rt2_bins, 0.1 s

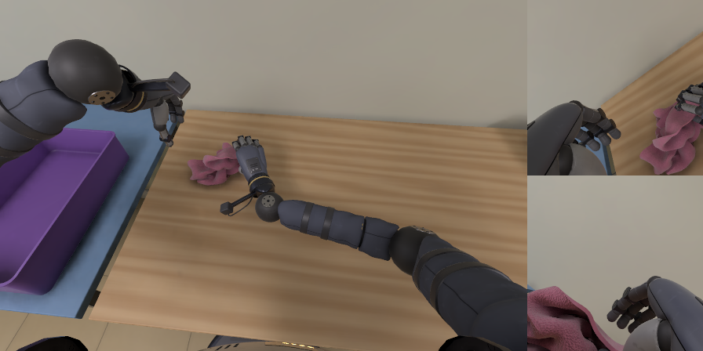R 607 74 885, 76 28 -58, 54 20 82, 32, tips 15 23 124, 21 70 125, 4 70 125, -13 71 122, -28 73 110. L 513 196 1068, 5 0 -100, -100 5 -5, 55, tips 15 -12 125, 21 -81 126, 4 -82 126, -13 -82 122, -27 -85 109. Base. Head 0 53. Camera 124 0 1409, 61 0 -80, 0 -100 0

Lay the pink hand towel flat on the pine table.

0 130 128 129 128 128 128 172 128 128 128 128 128 128 128 128 128 128 128 128 128 128 128 128 128 128 128 128 128 108 128 128 128 128 128 128 128 128 128 128 128 128 128 128 128 128 128 128 128 128
